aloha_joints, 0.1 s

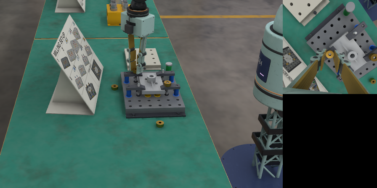R joints -3 44 115 0 21 142, 725 40 98, 0 0 -100, -66 75 0, 29. Torso joints 221. Camera 902 1644 904, -11 -86 -50, -99 11 3
[-0.058, 0.766, 2.002, -0.004, 0.374, 2.477, 0.16, 0.221]

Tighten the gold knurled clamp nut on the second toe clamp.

[-0.058, 0.768, 2.001, -0.003, 0.374, 2.808, 0.00, 0.221]
